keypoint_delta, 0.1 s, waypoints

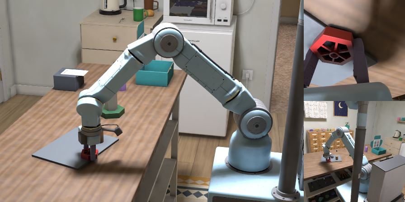R -197 815 1506, 0 100 0, 46 0 -89, 56. Base. Camera 1700, 0 38 93, 100 -1 0

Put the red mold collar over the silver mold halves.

R498500501507500489498499507 B500500500
